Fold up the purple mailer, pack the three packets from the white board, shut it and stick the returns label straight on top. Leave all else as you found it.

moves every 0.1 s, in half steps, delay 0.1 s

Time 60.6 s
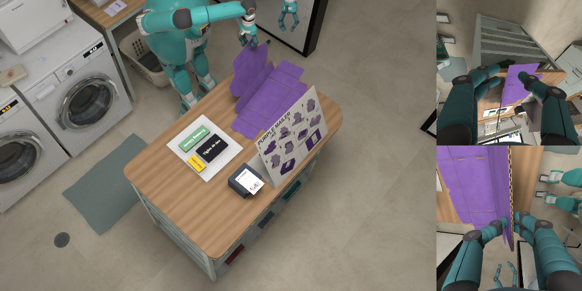C561 R523858591506600496418507556000t500492645i512506646m488506646e448797572 L580892653500588453584475453030t500524645i512477647m488477647e543827743

hold
hold
hold
hold
R486500512 L500500500
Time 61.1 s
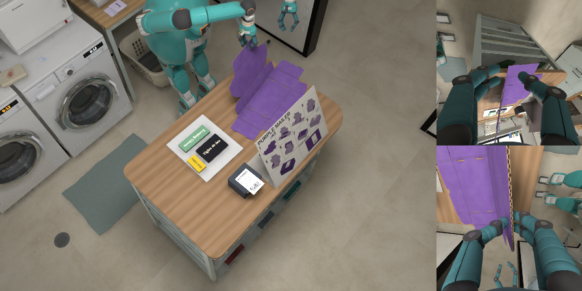C561 R522858590506600496418507556000t500492645i512506646m488506646e448797572 L580892653500589454584475453030t500524645i512477647m488477647e543827743

R472500526
R453498541
R435498555
R418500558500494500500
R409500551502484502500
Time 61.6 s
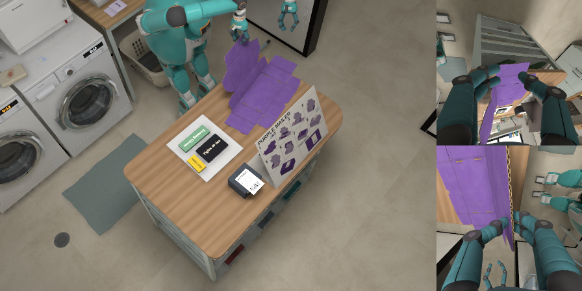C561 R510857601506600496417507556000t500492645i512506646m488506646e442792571 L580892653500589454584475453030t500524645i512477647m488477647e543827743

R402500529503470505500
R404500503503460507500
R423500476503454507500e439506452
R445500453503450509500e448516454
R462500431503444509500m500487494e455530451
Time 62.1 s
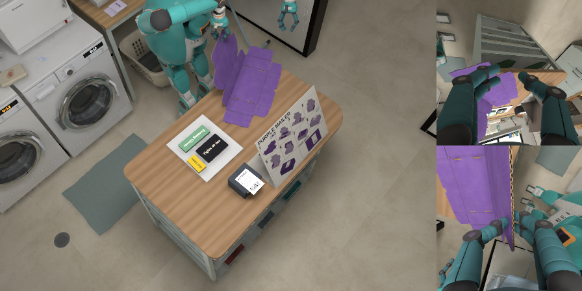C561 R486857603504600499403505525000t500492645i512506646m488506646e425789562 L580892653500589454584475453030t500524645i512477647m488477647e543827743

R473500415503438509500e455538449
R482500406500436510500
R493502404500434510500
R507500404499434508500
R517500405499434508500
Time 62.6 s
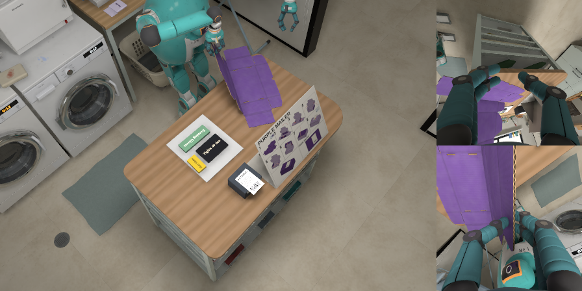C561 R480858578498600500406498467000t500492645i512506647m488506646e414798550 L580892653500589454584475453030t500524645i512477647m488477647e543827743

R530500410497432508500
R541502415497432506500e527520496
R553502421495434505500
R562500427495434505500
R571500436495432503500
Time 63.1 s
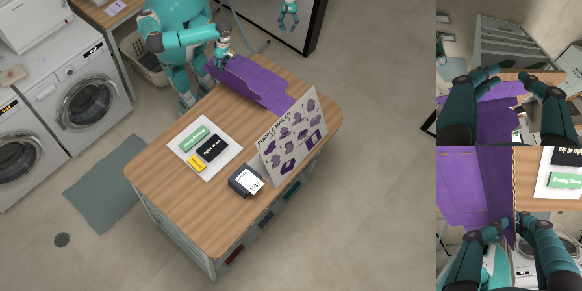C561 R491857554495600493443492418000t500492645i512506647m488507646e419806547 L580892653500589454584475453030t500524645i512477647m488477647e543827743

R579502445494432501500
R586502457492434501500
R590500467492434501500
R590500481494432499500
R588500495494432499500
